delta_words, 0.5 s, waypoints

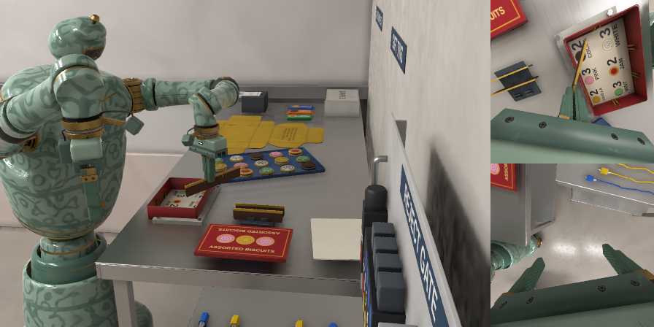R -277 382 861, 0 100 1, 26 1 -96, 110. L -116 556 1381, 0 100 -1, -70 1 71, 2. Base. Camera 651, -1 35 94, 100 3 0

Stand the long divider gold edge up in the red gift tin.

R right 0 L left 73 down 9 away 19 ccw 29 close 2 B500500500
